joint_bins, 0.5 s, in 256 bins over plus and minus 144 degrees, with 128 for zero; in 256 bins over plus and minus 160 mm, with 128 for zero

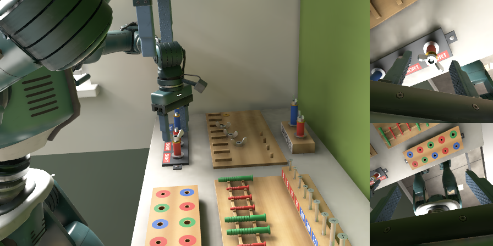R joints 113 20 -68 97 -62 115 -92, 349 -50 1229, 0 0 -100, 0 -100 0, 110. L joints 57 79 -65 141 80 -90 -149, 287 281 933, 1 0 -100, -49 -87 -1, 64. Torso joints 402. Base. Camera 512 -681 1333, -19 92 -36, 98 18 -7

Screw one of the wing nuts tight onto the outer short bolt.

128 128 128 128 128 128 128 255 127 128 129 128 128 128 182 150 128 128 128 128
